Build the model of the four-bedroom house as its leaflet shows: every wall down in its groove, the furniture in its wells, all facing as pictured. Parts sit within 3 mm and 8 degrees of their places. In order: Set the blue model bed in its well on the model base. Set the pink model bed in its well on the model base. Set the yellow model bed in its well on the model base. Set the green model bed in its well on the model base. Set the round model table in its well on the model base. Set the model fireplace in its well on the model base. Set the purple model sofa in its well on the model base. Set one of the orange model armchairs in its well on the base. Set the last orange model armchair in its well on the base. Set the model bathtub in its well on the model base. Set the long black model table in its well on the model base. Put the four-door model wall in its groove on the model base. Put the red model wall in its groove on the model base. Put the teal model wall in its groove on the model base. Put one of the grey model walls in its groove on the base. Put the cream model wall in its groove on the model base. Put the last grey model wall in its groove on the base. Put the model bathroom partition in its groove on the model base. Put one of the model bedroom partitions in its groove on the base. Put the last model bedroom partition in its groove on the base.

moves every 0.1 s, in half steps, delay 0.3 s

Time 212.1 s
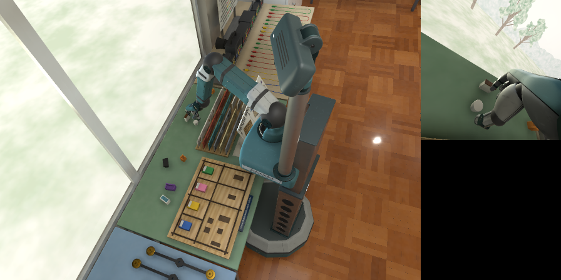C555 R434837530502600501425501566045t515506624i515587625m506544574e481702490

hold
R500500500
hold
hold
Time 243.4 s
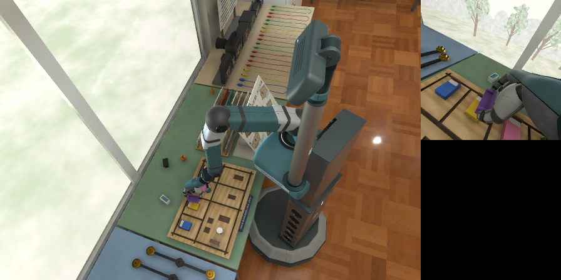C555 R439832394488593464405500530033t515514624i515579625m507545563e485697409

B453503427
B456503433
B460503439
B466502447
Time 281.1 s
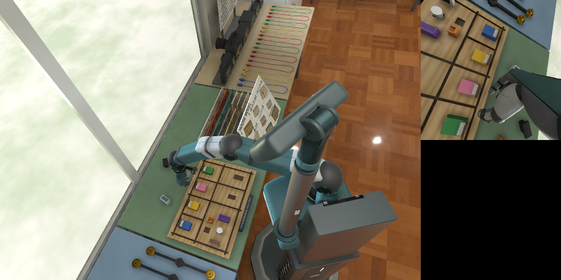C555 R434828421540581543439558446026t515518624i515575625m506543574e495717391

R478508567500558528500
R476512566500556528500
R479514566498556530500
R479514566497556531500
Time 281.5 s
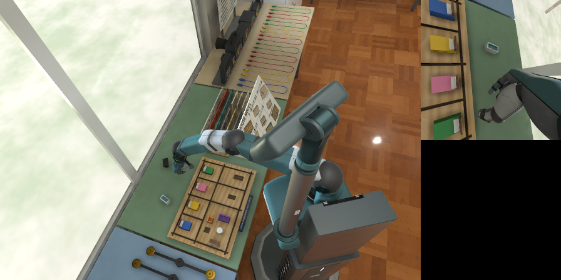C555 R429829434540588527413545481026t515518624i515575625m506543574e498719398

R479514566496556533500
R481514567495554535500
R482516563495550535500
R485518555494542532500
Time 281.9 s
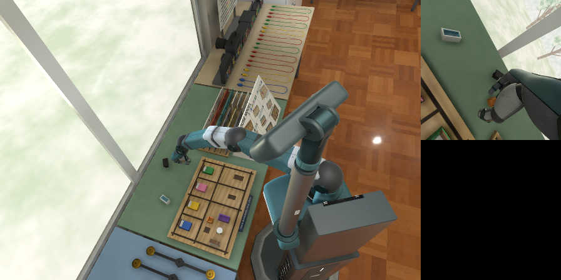C555 R423832448528595510405526520026t515518624i515575625m506543574e500725404

R489522545495534527500
R494530526497520516500
R497534510499508507500
R500520503
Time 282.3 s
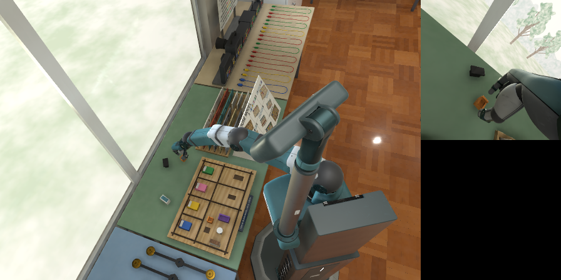C555 R419835461506600499415506553026t515518624i515575625m506543574e503732409

R502506501
hold
hold
hold
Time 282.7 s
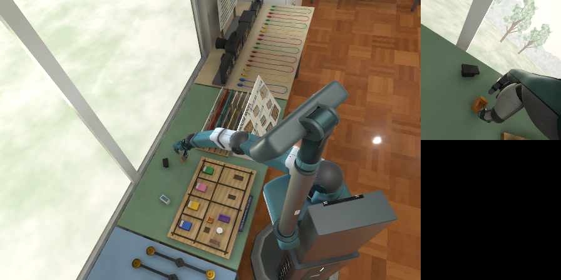C555 R417841464498600497421500561026t515518624i515575625m506543574e504740409

R500520500t500501500i500499500
R500538500t501509499i501492499m500500499
R500542500t500504500i500496500m500500501
R500532500t501510498i501490498m500500499
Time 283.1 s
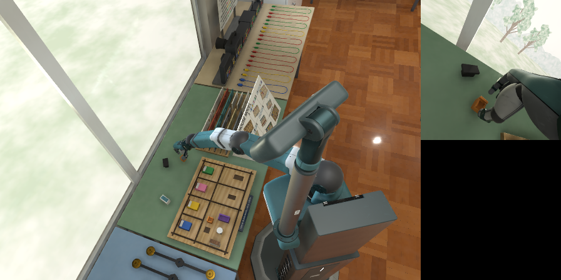C555 R417841464498600497420500561026t515518624i515575625m506543574e504740410

R501518498t500499500i499501500m500500501
hold
R500500500i499504501
Rt500498501
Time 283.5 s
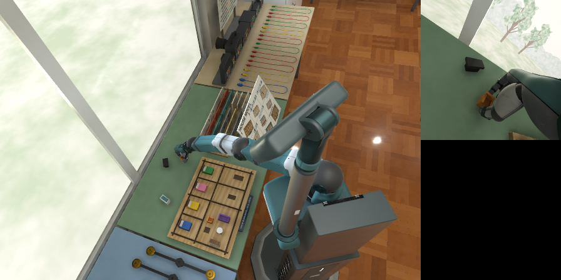C555 R417849464498600497420500561015t516526623i516568624m506543573e506750409

Rt500503501i500496501
Rt500504500i500496500
Rt500505500i500495500
Rt500505500i500494500
hold
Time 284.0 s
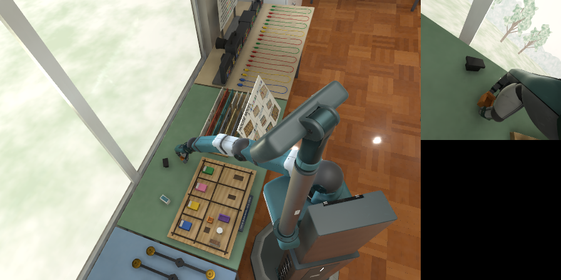C555 R417850464498600497420500561019t515523624i515571625m506543574e506751408

Rt499500500i500498500
Rt500503499i500496498m500500498
Rm500500497
Rt501507499i501494499m500500497
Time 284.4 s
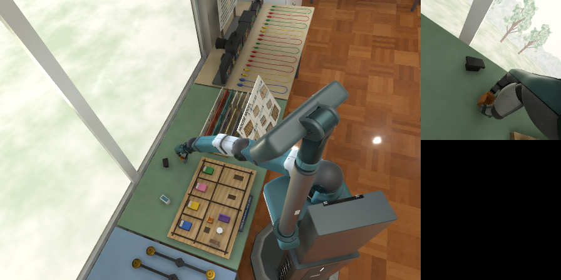C555 R417849464498600497420500561012t515528625i515566626m506543574e506751408

Rm500500497
Rm500500497
Rt500505499
hold
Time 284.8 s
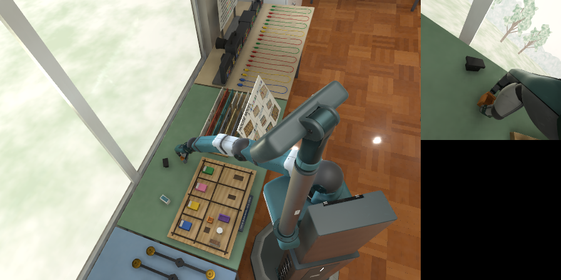C555 R417850464498600497420500561012t515527624i515565625m506543572e506751408

hold
R502502501
R502502501499502502500
R502502501493512505500
R503502503490520509500
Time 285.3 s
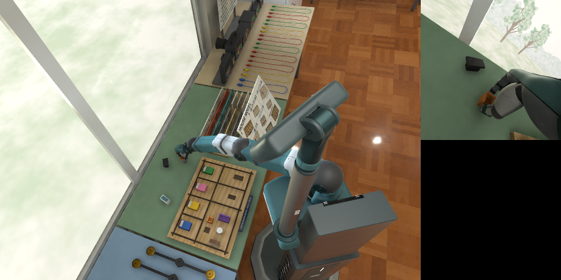C555 R417849464498600497420500561012t515528625i516565626m506543569e506751408

R503502503487524513500
R503504503487526513500
R503504503487524513500
R504502501488522514500
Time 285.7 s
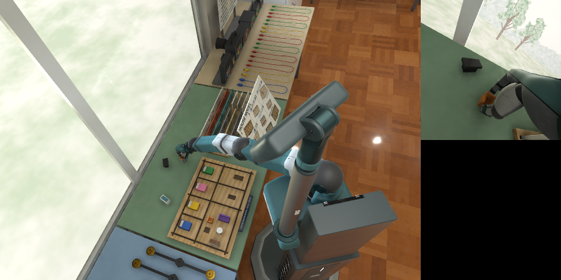C555 R417850464492599492427500568011t515528625i516565626m506543569e506750409

R504500501492514509500
hold
hold
Rt502505499i500495499m500500499
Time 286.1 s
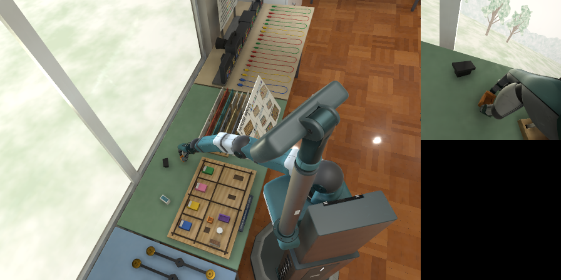C555 R418850464481597486440500580011t515528625i516565626m506543569e506748410

Rt502508498i500494498
R500500500t502513496i501488496
R500496500t502519494i503482494m500501498
R502478494t502519494i503481494m500500497
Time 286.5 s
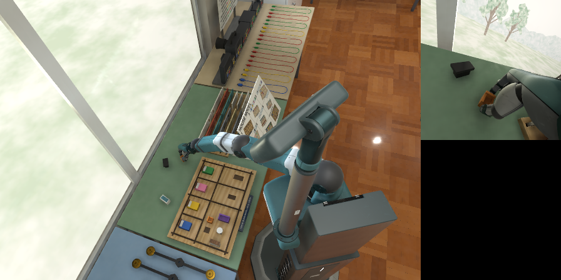C555 R418850465481597486440500580011t515528625i516564626m506543569e506747410

R504458483500498500500m500500497
R514452452500496500500m500500497
R527456421500494500500
R535458399500490500500
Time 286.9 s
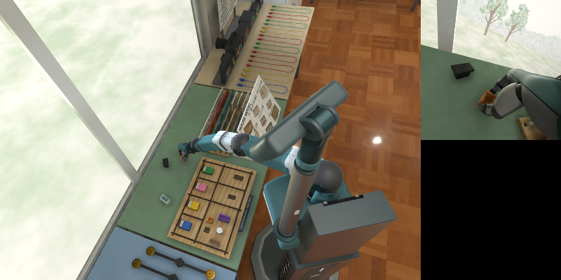C555 R418847464480597485440500580010t516529624i515564626m506544566e505744410

R538462386498488499500t501519494m500501499
R539464379497488500500
R537468377497488500500
R538476376498486499500
